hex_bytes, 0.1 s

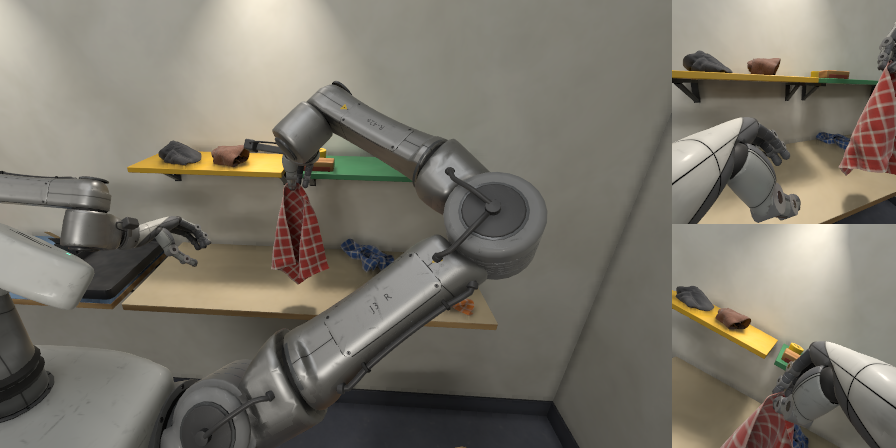R -94 250 758, -14 91 38, 7 -38 92, 0, tips 18 44 133, 25 58 135, 7 61 135, -11 54 131. L -331 420 734, 65 75 14, -7 24 -97, 50, tips 13 -18 134, 25 -84 135, 7 -83 135, -11 -84 132. Base. Camera 622, 1 42 91, 100 -2 0

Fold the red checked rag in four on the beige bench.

800800800800800800FFF800800800800800800800800800800800800800800800800800800865800800800800800800800800800800800800800800800
